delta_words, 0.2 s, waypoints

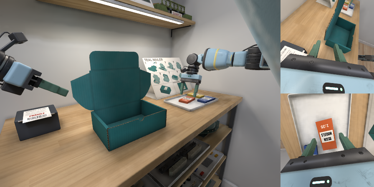R 294 219 776, -17 97 -18, -71 1 70, 75. L -245 92 379, 51 57 64, 78 1 -63, 44. Base. Camera 1086, 0 26 96, 100 1 0

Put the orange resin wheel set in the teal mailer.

R left 3 down 19 near 4 cw 1 L right 0 B500500500
